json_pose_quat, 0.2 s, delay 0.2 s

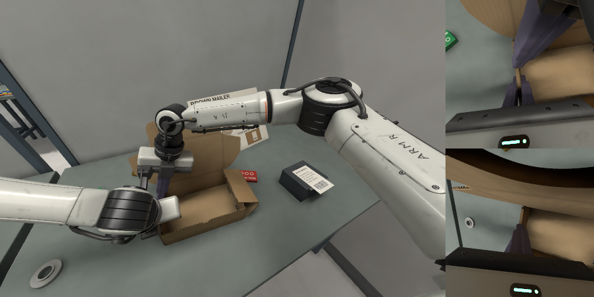R 474 78 891, -1 33 -94, 4 -94 -33, 0. L 438 81 837, 47 1 -88, 3 -100 1, 9. Base. Camera 151 -26 1278, 78 -23 -59, -28 -96 0
{"right": {"position": [0.474, 0.078, 0.891], "rotation": [0.168, -0.986, -0.019, 0.002], "gripper": 0.000}, "left": {"position": [0.438, 0.081, 0.837], "rotation": [0.001, -0.970, -0.017, -0.241], "gripper": 0.009}, "base": [0.000, 0.000, 0.000]}

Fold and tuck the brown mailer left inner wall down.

{"right": {"position": [0.473, 0.076, 0.867], "rotation": [0.155, -0.988, -0.019, 0.002]}, "left": {"position": [0.438, 0.080, 0.837], "rotation": [0.002, -0.970, -0.017, -0.241], "gripper": 0.008}}
